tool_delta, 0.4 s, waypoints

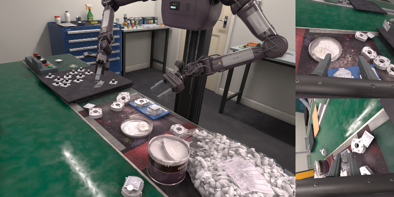R -232 414 1000, -4 54 -84, -23 81 54, 16. L 65 426 911, -82 48 -32, -44 -15 89, 61. Base. Camera 557, 2 45 89, 100 -5 0

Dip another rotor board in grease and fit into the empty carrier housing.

R409424531516468561490 L547477505449531493500 B500500500
